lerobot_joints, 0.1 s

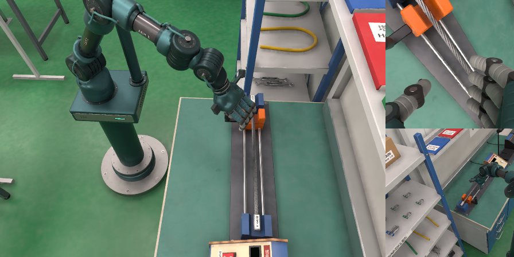R joints -61 33 82 -13 43 16, 307 654 193, 3 41 -91, 55 76 36, 49, tips 0 -35 144, 35 33 146, 12 32 146, -12 33 146, -35 32 146. Camera 916 596 975, -57 -10 -81, -10 99 -5
{"j1.pos": -61.5, "j2.pos": 32.6, "j3.pos": 81.6, "j4.pos": -13.2, "j5.pos": 42.9, "j6.pos": 15.9, "grip.pos": 39, "thumb_x.pos": 0.0, "thumb_y.pos": -34.6, "thumb_z.pos": 144.0, "index_x.pos": 34.5, "index_y.pos": 32.6, "index_z.pos": 146.3, "middle_x.pos": 11.5, "middle_y.pos": 32.3, "middle_z.pos": 146.2, "ring_x.pos": -11.5, "ring_y.pos": 32.9, "ring_z.pos": 146.4, "little_x.pos": -34.5, "little_y.pos": 32.4, "little_z.pos": 146.3}

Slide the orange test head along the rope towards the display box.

{"j1.pos": -62.4, "j2.pos": 26.0, "j3.pos": 93.8, "j4.pos": -12.7, "j5.pos": 33.3, "j6.pos": 25.4, "grip.pos": 40, "thumb_x.pos": 0.0, "thumb_y.pos": -35.7, "thumb_z.pos": 143.9, "index_x.pos": 34.5, "index_y.pos": 33.1, "index_z.pos": 146.1, "middle_x.pos": 11.5, "middle_y.pos": 32.6, "middle_z.pos": 146.1, "ring_x.pos": -11.5, "ring_y.pos": 33.2, "ring_z.pos": 146.3, "little_x.pos": -34.5, "little_y.pos": 32.6, "little_z.pos": 146.2}
